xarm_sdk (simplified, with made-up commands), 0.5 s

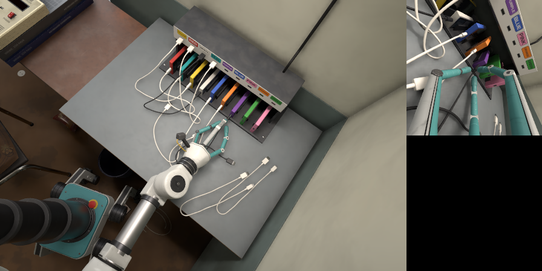R 513 -491 30, 90 -29 -31, -12 -88 47, 19, tips 0 -16 200, 13 8 199, -14 8 199. Base. Camera 180 -464 841, 32 3 -95, 33 -94 8
arm.set_servo_cartesian([513.3, -491.3, 30.4, 123.8, -55.8, 43.2])
arm.set_gripper_position(91)
arm.move_thumb(0.0, -15.9, 199.8)
arm.move_index(13.5, 7.6, 199.2)
arm.move_middle(-13.8, 7.7, 199.3)
base.move(0.0, 0.0, 0.0)

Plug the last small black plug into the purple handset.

arm.set_servo_cartesian([511.1, -489.5, 27.9, 120.1, -56.4, 46.5])
arm.set_gripper_position(92)
arm.move_index(13.2, 7.4, 198.8)
arm.move_middle(-13.6, 8.0, 199.3)
